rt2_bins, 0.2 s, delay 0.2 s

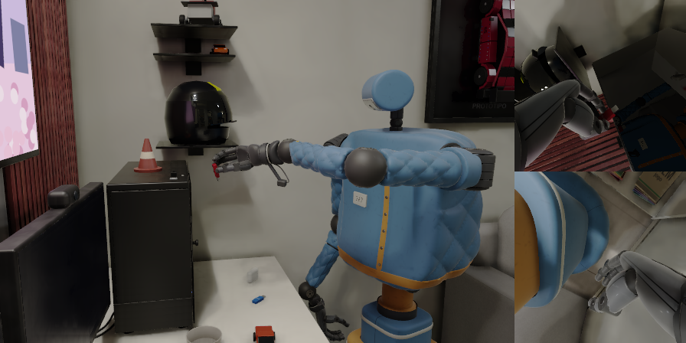R -12 -275 496, -84 41 -34, 31 -15 -94, 35, tips 17 21 124, 26 72 125, 6 72 124, -15 73 121. L 537 -231 1203, 95 -19 -25, 18 98 -8, 13, tips 17 -33 124, 25 -63 125, 6 -61 125, -13 -55 121. Camera 1023 883 1386, -48 -86 -16, -87 48 0

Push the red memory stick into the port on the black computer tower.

0 128 128 128 128 128 128 161 128 128 128 128 128 128 128 128 128 128 128 128 158 129 142 131 108 120 255 128 128 128 128 128 128 128 128 128 128 128 128
